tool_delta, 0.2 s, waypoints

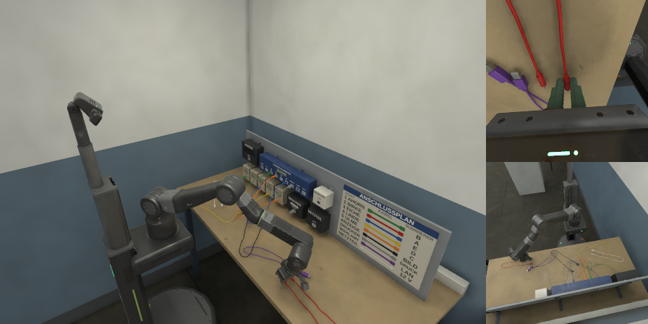R 151 1024 881, -19 93 33, -86 1 -51, 10. Base. Camera 1053, -1 45 89, 100 3 0

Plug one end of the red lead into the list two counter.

R477495466500500500490 B500500500
